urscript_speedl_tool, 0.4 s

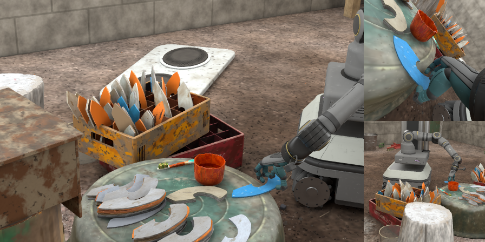R 253 827 1339, 0 100 0, -71 0 70, 24, tips 13 12 91, 14 61 92, 5 37 58. Camera 1025, 1 43 90, 100 -2 0

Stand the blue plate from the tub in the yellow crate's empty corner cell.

speedl(in_tool([-0.003, 0.001, 0.008, 0.00, 0.00, 0.00]), a=5)
rq_move(188)
set_thumb([0.002, 0.006, 0.000])
set_index([0.000, 0.000, 0.000])
set_middle([0.000, 0.000, 0.003])
